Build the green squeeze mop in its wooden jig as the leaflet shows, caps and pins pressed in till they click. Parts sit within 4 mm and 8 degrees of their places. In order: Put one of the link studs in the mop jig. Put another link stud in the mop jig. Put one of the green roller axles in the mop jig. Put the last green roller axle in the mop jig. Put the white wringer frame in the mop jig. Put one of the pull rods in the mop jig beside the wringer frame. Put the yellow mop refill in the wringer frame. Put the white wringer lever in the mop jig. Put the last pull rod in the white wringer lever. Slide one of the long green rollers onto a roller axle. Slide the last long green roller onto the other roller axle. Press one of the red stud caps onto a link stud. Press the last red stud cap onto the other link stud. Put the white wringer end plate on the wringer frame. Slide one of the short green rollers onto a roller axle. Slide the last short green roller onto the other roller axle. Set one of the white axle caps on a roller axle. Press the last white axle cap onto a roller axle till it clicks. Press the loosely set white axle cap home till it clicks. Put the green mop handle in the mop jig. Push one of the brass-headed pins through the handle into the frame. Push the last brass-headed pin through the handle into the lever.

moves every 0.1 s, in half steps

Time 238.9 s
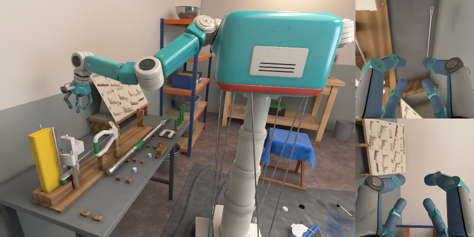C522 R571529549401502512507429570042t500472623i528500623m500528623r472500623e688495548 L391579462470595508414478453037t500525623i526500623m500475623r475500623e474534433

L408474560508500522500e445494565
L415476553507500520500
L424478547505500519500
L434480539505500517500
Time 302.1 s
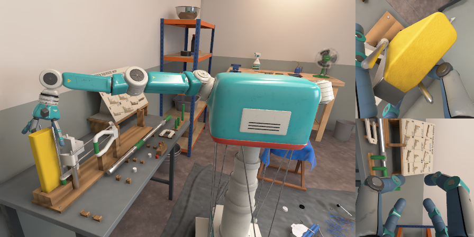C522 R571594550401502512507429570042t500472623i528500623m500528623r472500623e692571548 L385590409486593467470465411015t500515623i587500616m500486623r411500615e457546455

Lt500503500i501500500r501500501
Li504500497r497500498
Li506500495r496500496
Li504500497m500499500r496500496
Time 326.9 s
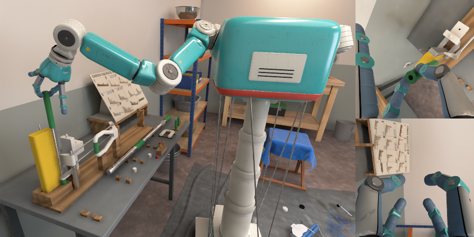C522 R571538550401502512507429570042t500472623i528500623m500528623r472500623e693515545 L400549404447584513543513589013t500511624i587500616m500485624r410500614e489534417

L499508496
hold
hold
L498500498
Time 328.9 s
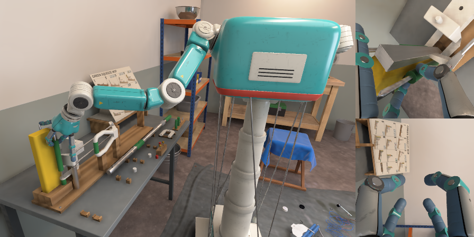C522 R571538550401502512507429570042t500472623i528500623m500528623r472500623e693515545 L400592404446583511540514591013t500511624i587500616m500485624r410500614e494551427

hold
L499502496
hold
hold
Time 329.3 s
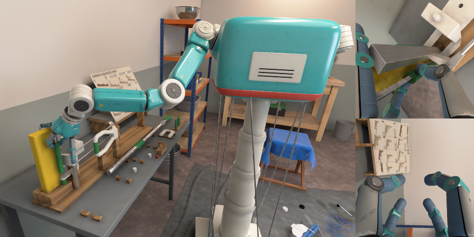C522 R571538550401502512507429570042t500472623i528500623m500528623r472500623e693515545 L400593404446583511540514591013t500511624i587500616m500485624r410500614e494551428

Lt500497499i501500499m500506498
Lt500499500i501500500m500501500
Lt500501500m500499500
Lt500502500i501500499m500497500
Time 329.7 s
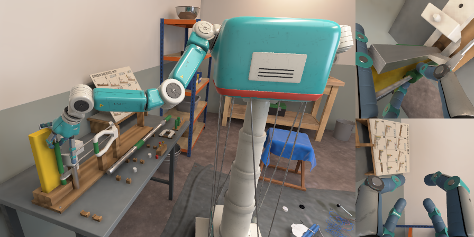C522 R571538550401502512507429570042t500472623i528500623m500528623r472500623e693515545 L400593404446583511540514591015t500513624i587500616m500484625r410500614e494551428

Lt500504499m500496499
Lt500506499i502500499m500496499r498500499
Lt500504499i506500496m500499499r496500497
Li507500495
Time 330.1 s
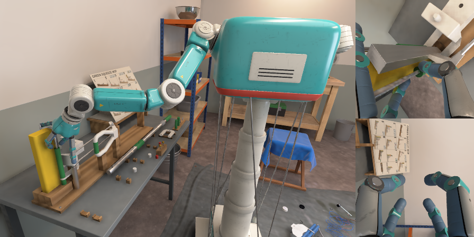C522 R571538550401502512507429570042t500472623i528500623m500528623r472500623e693515545 L400593404446583511540514591023t500518623i589500614m500481623r410500614e494551427

Li506500495
Lm500501500r496500497
Li503500497r497500497
Lr497500497
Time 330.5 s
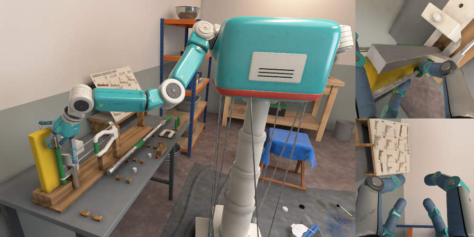C522 R571538550401502512507429570042t500472623i528500623m500528623r472500623e693515545 L400593404446583511540514591023t500518623i595500610m500482623r406500610e494551427

hold
L500492498
L505480497
L509464496
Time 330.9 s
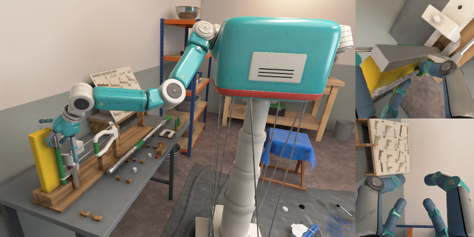C522 R571538550401502512507429570042t500472623i528500623m500528623r472500623e693515545 L401591404446583511540514591023t500518623i596500609m500482623r404500608e495551427

L515446497
L520440512500500498500e521506494
L524444537499502496500
L522460559499502494500
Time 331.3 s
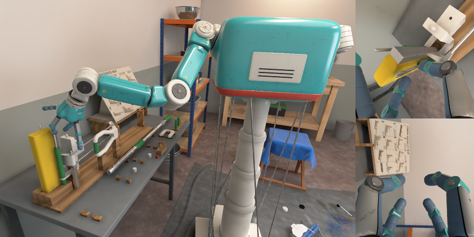C522 R571538550401502512507429570042t500472623i528500623m500528623r472500623e693515545 L405579408447584510540514590023t500518623i596500609m500482623r404500608e499551425

L519482575499502492500
L514498580498502491500
L513502572498502491500
L511502561
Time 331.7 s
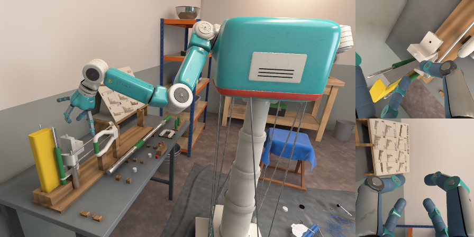C522 R571538550401502512507429570042t500472623i528500623m500528623r472500623e693515545 L409578424452587509542514590023t500518623i596500609m500482623r404500608e501556428

L507500548501500496500
L504500531501500496500
L501500514
hold
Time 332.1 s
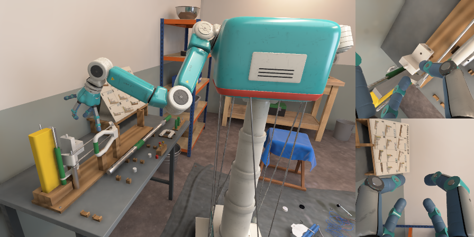C522 R571538550401502512507429570042t500472623i528500623m500528623r472500623e693515545 L410578432454588509542513590023t500518623i596500609m500482623r404500608e501558430

hold
hold
Lt500506502i498500502m500494502r503500502
Lt500523505i491500507m500477505r510500507
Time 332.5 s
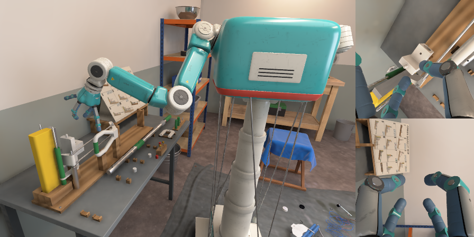C522 R571538550401502512507429570042t500472623i528500623m500528623r472500623e693515545 L410578432454588509542513590024t500519623i596500609m500481624r404500609e501558430

Lt500538504i482500512m500458503r517500512
Lt500545499i479500513m500452498r520500512
Lt500532496i484500509m500464495
Lt500520495
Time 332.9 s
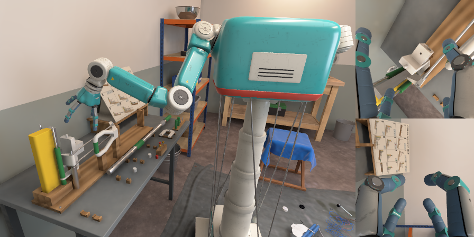C522 R571538550401502512507429570042t500472623i528500623m500528623r472500623e693515545 L410578432454588509542513590115t500564626i577500621m500436626r423500621e501558430

Lr504500502
hold
hold
L507506518496506497500t500491500i492500500m500507500r509500501
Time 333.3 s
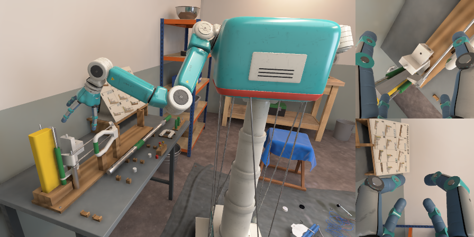C522 R571538550401502512507429570042t500472623i528500623m500528623r472500623e693515545 L410578432454588509542513590126t500573623i573500623m500428623r427500623e501558430

L515516541493510495500t500487500i488500500m500512500r513500500
L525524564491514494500i489500500r512500500
L531528577491518494500t500492499i490500499m500510499r510500499
L539534588489522492500t500494500i489500500m500510500r511500500
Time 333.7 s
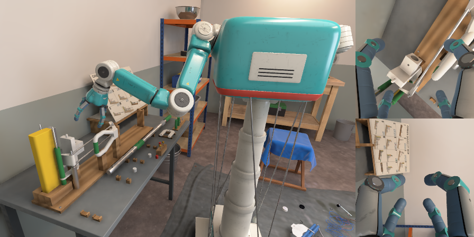C522 R571538550401502512507429570042t500472623i528500623m500528623r472500623e693515545 L416583445459591508552517584106t500560623i560500623m500441623r441500623e504561434

L547538596488524490500t500495500i489500500m500511500r511500500e515532537
L553542597488526490500t500495500i488500500m500512500r512500500
L558542594488526490500t500494500i489500500m500511500r512500500
L563544591488528488500t500493500i489500500m500512500r512500500
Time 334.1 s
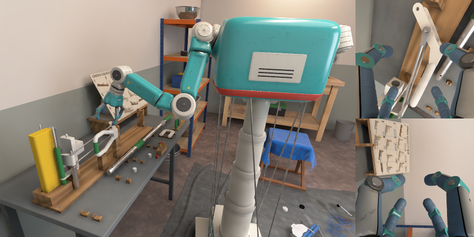C522 R571538550401502512507429570042t500472623i528500623m500528623r472500623e693515545 L427592467467594506568520571086t500553623i547500623m500453623r454500623e509567440

L567546588488530488500t500492500i488500500m500512500r512500500
L572548584488532488500t500491500i488500500m500512500r512500500
L575548579490532488500t500491500i488500500m500512500r512500500
L578550571490534486500t500489500i488500500m500513500r512500500
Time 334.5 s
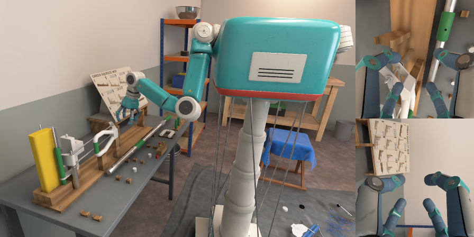C522 R571538550401502512507429570042t500472623i528500623m500528623r472500623e693515545 L443603485477597504584518551063t500543623i534500623m500467623r467500623e514571446

L581552566491536484500t500488500i487500500m500513500r512500500
L583556560491536484500t500488500i494500500m500506500r506500500
L584556554493536484500t500487500i494500500m500505500r505500500
L579552545493536484500t500494500i497500499m500503499r503500499
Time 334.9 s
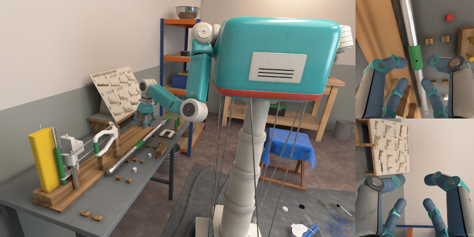C522 R571538550401502512507429570042t500472623i528500623m500528623r472500623e693515545 L462615499489599502596510525038t500528623i524500624m500477624r477500624e520574449

L573548534494532487500t500491496i483500493m500517493r516500493
L563542524496528487500t500496500i498500500m500501500r501500500
L552536518498524489500t500491497i490500496m500510496r510500496
L540528514499520492500t500483492i480500488m500520488r520500488
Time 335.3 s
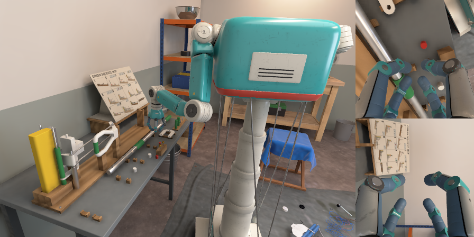C522 R571538550401502512507429570042t500472623i528500623m500528623r472500623e693515545 L477625506499600499600501502023t500520622i516500621m500484621r484500621e525574451

L529520507499514494500t500499500i500500501m500499500r500500501
L516510503499508496500t500506503i510500504m500489504r489500504
Li514500506r486500506
hold
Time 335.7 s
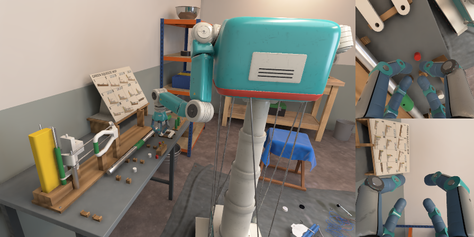C522 R571538550401502512507429570042t500472623i528500623m500528623r472500623e693515545 L481628507502600499600498495023t500519622i516500622m500483622r483500622e526574451

L498498498t500501501
L499502496
L499516494
L501530492498502502500
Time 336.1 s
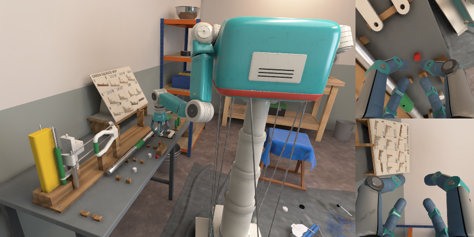C522 R571538550401502512507429570042t500472623i528500623m500528623r472500623e693515545 L481630506502600499600498495028t500521623i520500623m500479623r480500623e526574451

L502544490498504502500
L500550490498502502500
L499548494
L500540498
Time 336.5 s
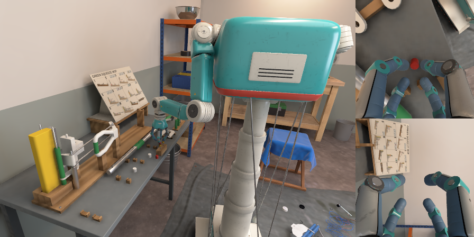C522 R571538550401502512507429570042t500472623i528500623m500528623r472500623e693515545 L481640505501600497600499494028t500521623i520500623m500479623r480500623e526575451

L500532498
L501522496
L498510498
hold
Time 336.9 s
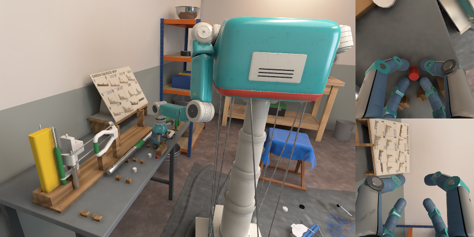C522 R571538550401502512507429570042t500472623i528500623m500528623r472500623e693515545 L481645505501600497600499493028t500520623i520500623m500479623r480500623e526575452

hold
hold
Lt500495500i496500500m500504500r504500500
hold
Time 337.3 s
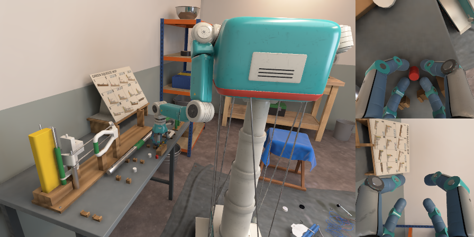C522 R571538550401502512507429570042t500472623i528500623m500528623r472500623e693515545 L481645505501600497600499493027t500520623i520500623m500480623r480500623e526575452

L498500498r504500500
Lt500495500i496500500m500504500r504500500
Lt500495500i496500500m500504500r504500500
L498500498i496500500r505500500
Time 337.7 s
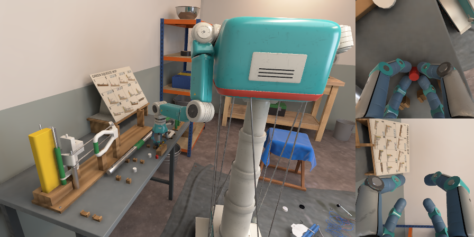C522 R571538550401502512507429570042t500472623i528500623m500528623r472500623e693515545 L482645505501600497600499493016t500514623i515500623m500484623r485500623e526575452

Lt500495500i496500500m500504500r505500500
Lt500495500i496500500m500504500r505500500
Lt500501500i499500500m500501500r505500500
Lt500496498i494500497m500506497r506500497
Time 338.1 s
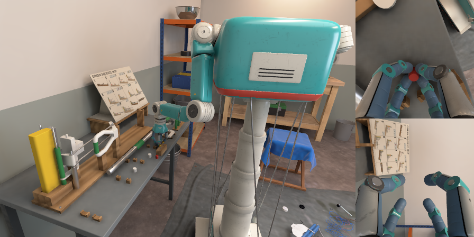C522 R571538550401502512507429570042t500472623i528500623m500528623r472500623e693515545 L482645505501600497600499493011t500511624i513500624m500486624r488500624e526575452

Lt500491494i487500492m500513492r513500492
Lt500487492i482500489m500518489r517500489
hold
Lm500516491
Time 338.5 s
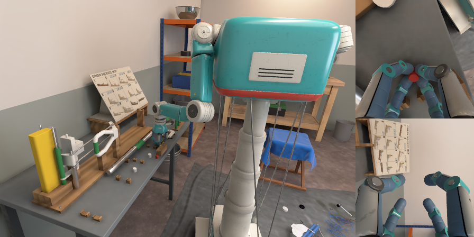C522 R571538550401502512507429570042t500472623i528500623m500528623r472500623e693515545 L481645505501600497600499493009t500510622i512500622m500488622r490500622e526575452

Lt500489494
hold
hold
L498474498
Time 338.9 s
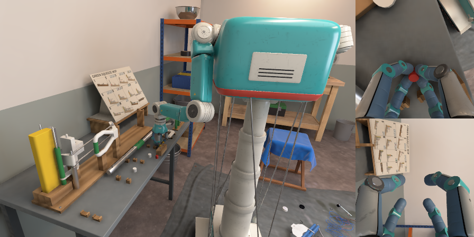C522 R571538550401502512507429570042t500472623i528500623m500528623r472500623e693515545 L481645505501600497600499493009t500510622i512500622m500488622r490500622e526575452

L496446497500502500500
L485424491
L468410486500504500500
L451400479500506500500
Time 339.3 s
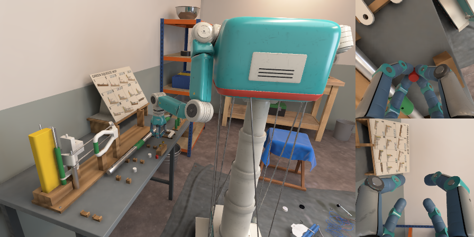C522 R571538550401502512507429570042t500472623i528500623m500528623r472500623e693515545 L478630504501600497600499492009t500510622i512500622m500488622r490500622e524574449

L440396473502506500500
L427400464502508502500
L419412457500510502500e412468472
L412424445500512502500e394440444
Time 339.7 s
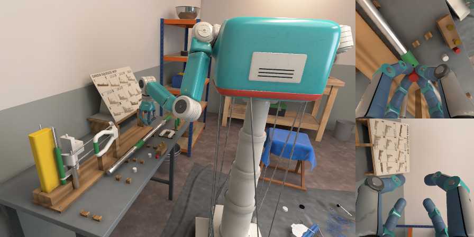C522 R571538550401502512507429570042t500472623i528500623m500528623r472500623e693515545 L462609496499600497599500486009t500510622i512500622m500488622r490500622e509569443

L410438435502510502500e397416428
L408448424502510502500e423422441
L411456419502510502500e450440460
L417464411502510502500e469452470
